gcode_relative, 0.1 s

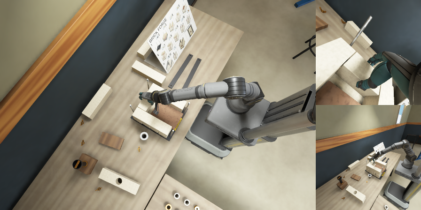R 525 276 141, 1 5 -100, 100 -1 0, 56, tips 13 5 104, 18 74 105, 4 74 106. Base. Camera 302 531 1243, 14 -23 -96, -86 -51 0

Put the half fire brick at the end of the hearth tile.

G91 G1 X0.0 Y0.0 Z0.0 A0.0 B0.0 C0.0 S68.4
M100 (thumb) 0.0 -4.3 0.0
M100 (index) 0.0 3.5 0.0
M100 (middle) 0.0 3.1 0.0
